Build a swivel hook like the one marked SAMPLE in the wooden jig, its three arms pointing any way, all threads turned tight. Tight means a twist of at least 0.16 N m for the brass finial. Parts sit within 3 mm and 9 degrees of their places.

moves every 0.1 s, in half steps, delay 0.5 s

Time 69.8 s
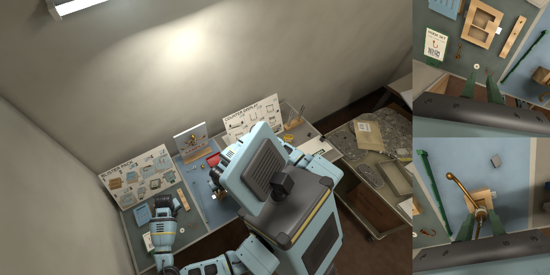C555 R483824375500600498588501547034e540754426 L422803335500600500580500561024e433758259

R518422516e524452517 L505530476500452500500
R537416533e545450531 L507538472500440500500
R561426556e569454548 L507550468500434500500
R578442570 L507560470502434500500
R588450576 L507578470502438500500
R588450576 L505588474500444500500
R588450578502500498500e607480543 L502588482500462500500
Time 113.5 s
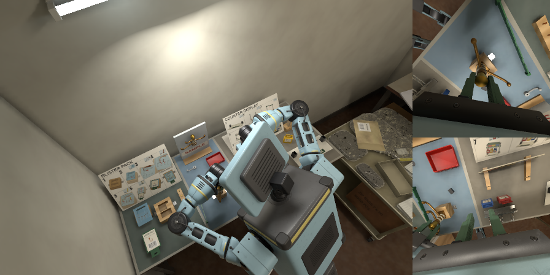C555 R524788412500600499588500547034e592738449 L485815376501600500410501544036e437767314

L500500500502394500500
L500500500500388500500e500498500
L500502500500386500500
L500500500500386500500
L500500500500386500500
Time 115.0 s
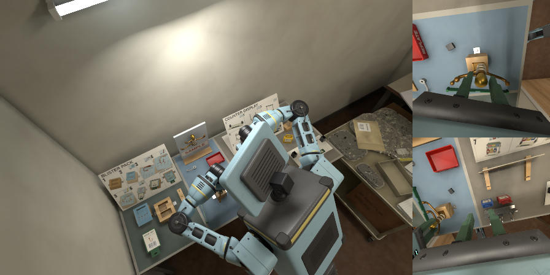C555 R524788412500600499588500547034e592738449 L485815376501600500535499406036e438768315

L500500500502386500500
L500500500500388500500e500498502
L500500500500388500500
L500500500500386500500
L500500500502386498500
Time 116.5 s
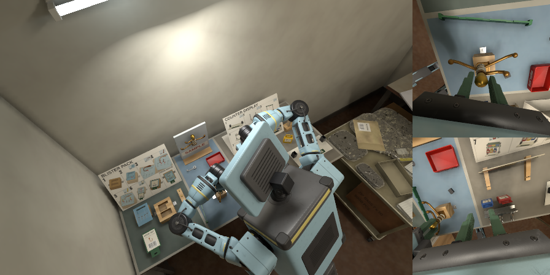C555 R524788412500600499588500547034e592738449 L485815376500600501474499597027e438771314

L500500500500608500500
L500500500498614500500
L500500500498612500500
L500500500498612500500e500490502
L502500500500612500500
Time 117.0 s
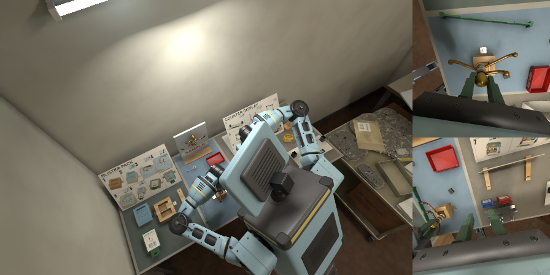C555 R524788412500600499588500547034e592738449 L484815376501600501500499600026e438770314

L500500500500614500500
L500500500498614500500
L500500500498612502500
L500500500500614502500e500494500
L500500500500612500500
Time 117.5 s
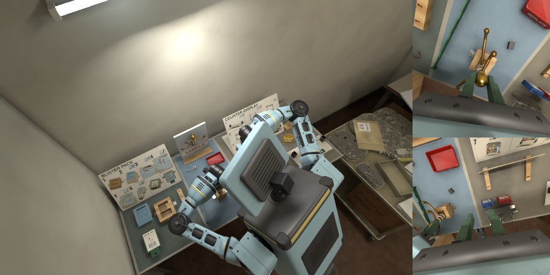C555 R524788412500600499588500547034e592738449 L485815376502600501592498540026e438769314

L500500500498612500500
L500500500500614502500e500494502
L500500500500616502500
L500500500500614500500
L500500500500614500500
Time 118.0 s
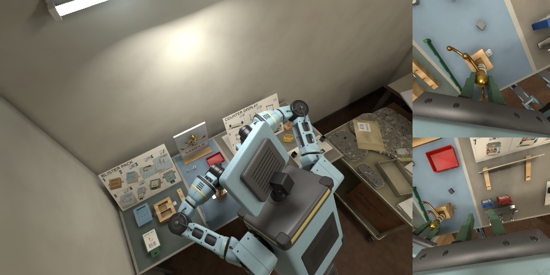C555 R524788412500600499588500547034e592738449 L484815376502600500581498441026e438769314

L500500500500614500500e500492500
L500500500500614500500
L500500500500612502500
L500500500500614502500
L500500500500612500500
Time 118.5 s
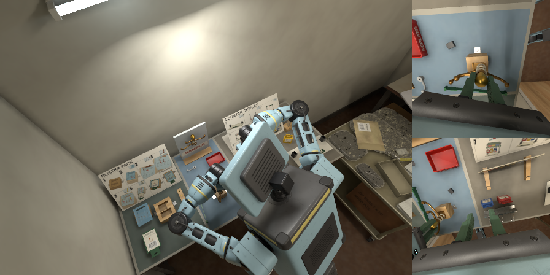C555 R524788412500600499588500547034e592738449 L484815376501600500499500400026e438769314

L500500500500612500500e500494500
L500500500500612500500
L500500500500614502500
L500500500500610502500
L500500500500574500500
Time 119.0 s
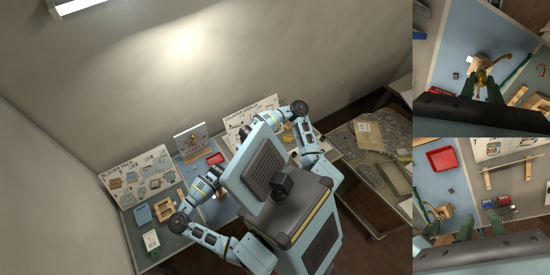C555 R524788412500600499588500547034e592738449 L484815376501600500413501452026e438768314

L500500500500530500500
hold
hold
L500500500500500500510
hold
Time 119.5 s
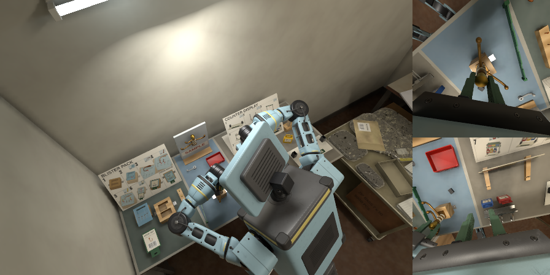C555 R524788412500600499588500547034e592738449 L485815376501600501409500542026e437768314

hold
hold
L500500500500496500500
L500500500500462500500e500494500
L500500500500416500500
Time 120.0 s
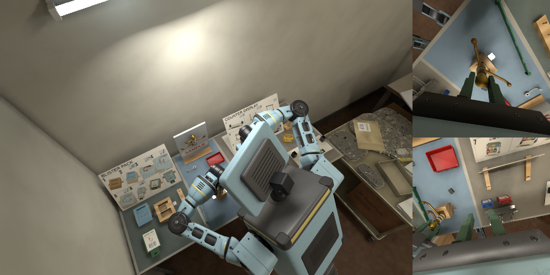C555 R524788412500600499588500547034e592738449 L485815376501600501411500545036e437768314

L500500502500392500500
L500500500500386500500
L500500500502386500500e500498500
L500500500502384500500
L500500500500384500500
L500500500500386500500
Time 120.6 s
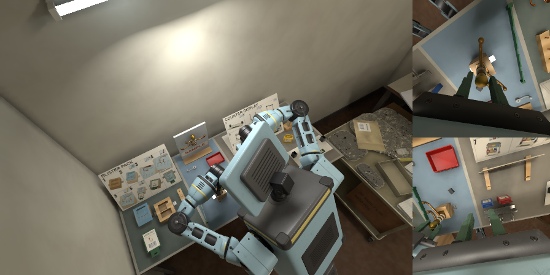C555 R524788412500600499588500547034e592738449 L485815376501600500400501495036e438767314

L500500500500386500500e498498498
L500500500502384500500
L500500500502386500500
L500500500500386498500
L500500500500384498500e500500500
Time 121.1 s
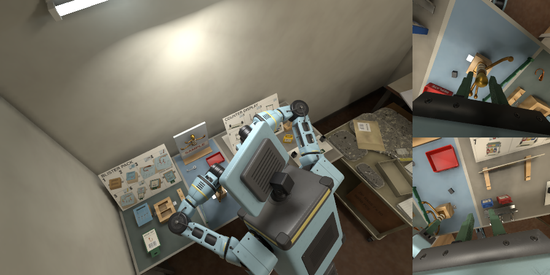C555 R524788412500600499588500547034e592738449 L485815376500600500455500410036e438768315

L500500500500384500500
L500500500500386500500
L502500500500386500500
L500500500502386500500e498500496
L500500500502386500500
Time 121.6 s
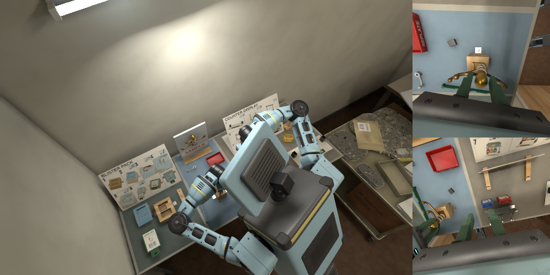C555 R524788412500600499588500547034e592738449 L485815376502600500548499412036e438769314

L500500500500386500500
L500500500500386500500e500502500
L500500500502386500500
L500500500502386500500
L500500500500386498500e500502500
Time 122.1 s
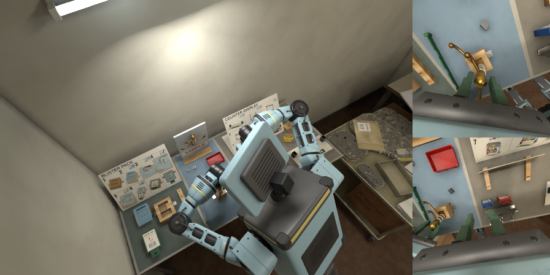C555 R524788412500600499588500547034e592738449 L485815376501600501600499510036e438769314

L500500500500384498500
L500500500502384500500
L500500500502388500485
L500500500500424500500e498500498
L500500500500468500500
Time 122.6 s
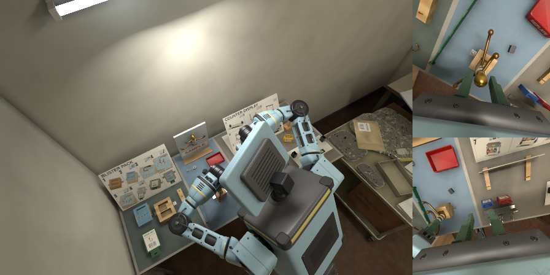C555 R524788412500600499588500547034e592738449 L485815376501600501540499592036e438770314

hold
L500500500500504500500
L500500500500540500500
L500500500498586500500
L500500500498612500500
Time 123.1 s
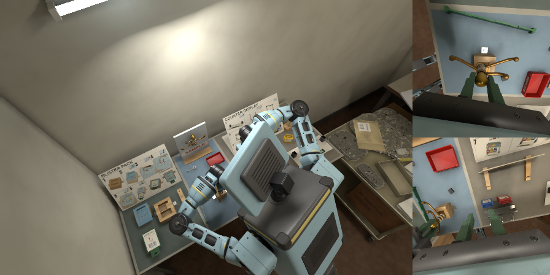C555 R524788412500600499588500547034e592738449 L485815376501600501465499594026e438771314

L500500500498618500500e500492502
L500500500500620500500
L500502500500620500500
L500500500498620500500
L500500500498620502500e500492502
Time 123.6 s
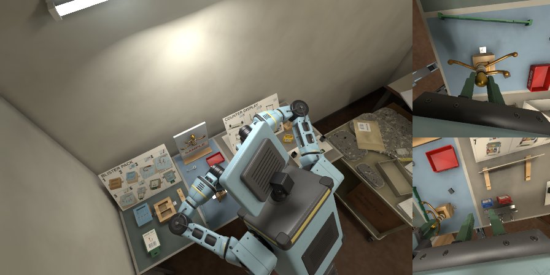C555 R524788412500600499588500547034e592738449 L484815376501600501516499599026e438771314

L500502500500620502500
L500502500500618500500
L500502500498620500500
L500500500500620502500e502492504
L500500500500620502500
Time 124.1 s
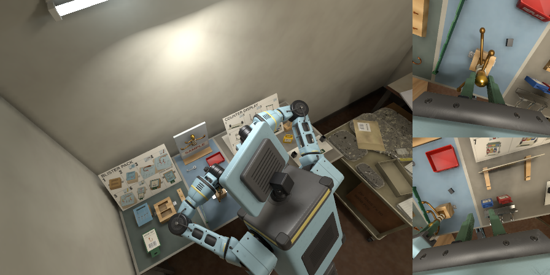C555 R524788412500600499588500547034e592738449 L485815376502600500596498529026e438770314

L500502500500620500500
L500502500500620500500
L500502500500622502500e500492500
L502500502500620502500
L502500502500618500500
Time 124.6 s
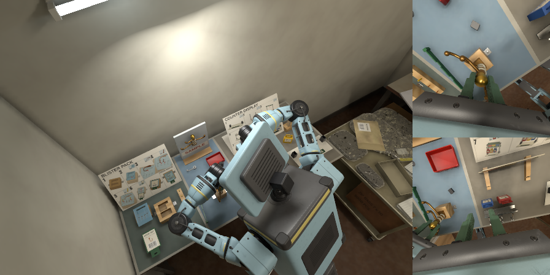C555 R524788412500600499588500547034e592738449 L484815376501600500577499436026e438769314

L500500500500620500500
L500500500500620500500
L500500500500606500500e498494498
L500500500500590500500
L500500500500574500500
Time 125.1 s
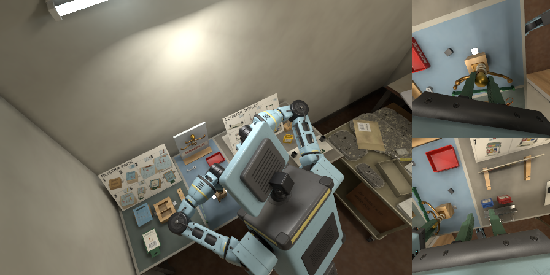C555 R524788412500600499588500547034e592738449 L485815376500600499477499403026e438768315

L500500500500562500500
L500500500500546500500
L500500500500534500500
L502500500500520500500
hold
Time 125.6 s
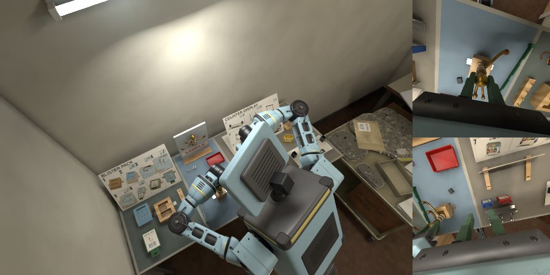C555 R524788412500600499588500547034e592738449 L484815376501600500405500469026e438767314

hold
L502500500500502500518
hold
L500500500
hold
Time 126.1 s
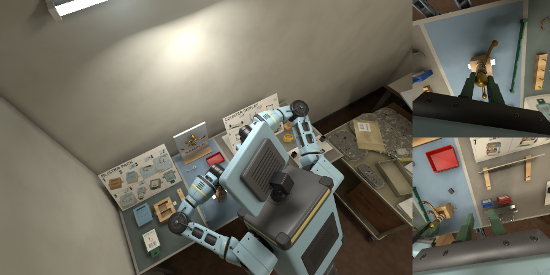C555 R524788412500600499588500547034e592738449 L484815376500600500400501495026e438768314

L498498500500500500506
L500478500
L500448498
L508422484500490500500e500450500
L521408465500478500500e496430488
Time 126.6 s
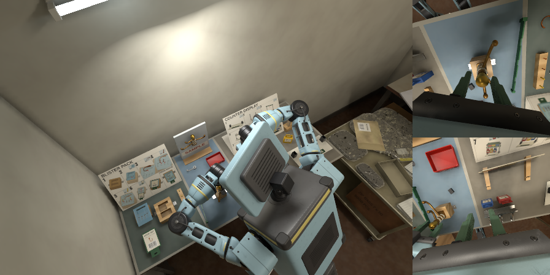C555 R524788412500600499588500547034e592738449 L485815376500600500400500496044e438768315

L536424435500462500500e493424472
L546456413500448500500e491442464
L544482413500450500500e491470468
L536488431500460498500e495480478
L525494455500472498500e496486484
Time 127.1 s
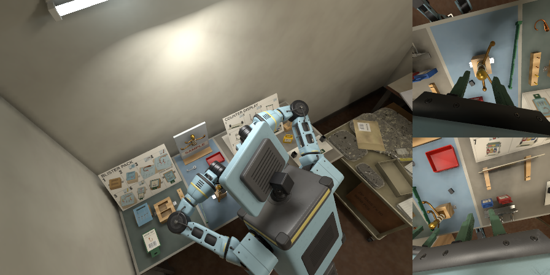C555 R524788412500600499588500547034e592738449 L486803374500600500400500491050e437758314

L513496474498484498500
L506498488498492500500
hold
L502500498
hold
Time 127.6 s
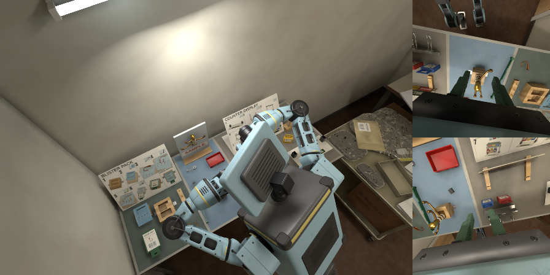C555 R524788412500600499588500547034e592738449 L496793354500600501412500453050e436748306

hold
hold
hold
hold
hold
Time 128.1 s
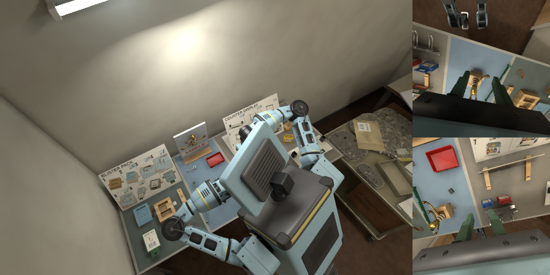C555 R524788412500600499588500547034e592738449 L498793352500600500414500448050e436747306

hold
hold
hold
hold
hold
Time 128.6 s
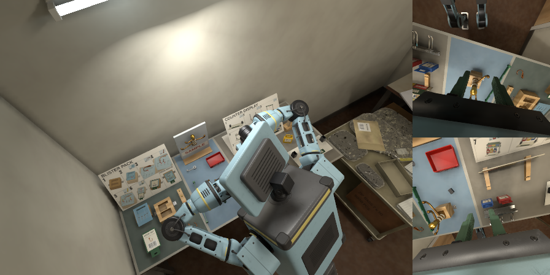C555 R524788412500600499588500547034e592738449 L498793352500600500414500449050e436747306

hold
hold
